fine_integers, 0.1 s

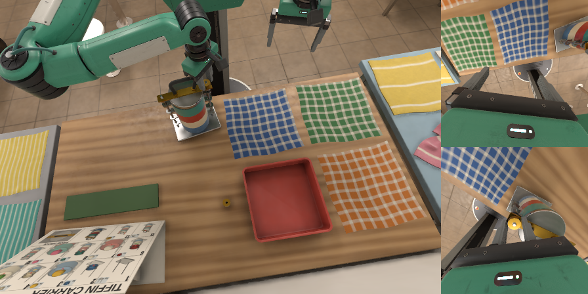R 376 -49 229, 0 1 -100, 73 -69 -1, 31. L 375 208 330, 0 -1 -100, -36 -93 1, 110. Base. Camera 816 -29 763, -36 -1 -93, 14 99 -6
37564,-4895,22919,-28756,-12400,-9,3133,37542,20764,33038,30812,-5664,-18,11000,0,0,0

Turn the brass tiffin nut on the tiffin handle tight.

37584,-4890,22925,-28759,-12396,-2,2733,37542,20776,33034,30812,-5663,-18,11000,21,14,4
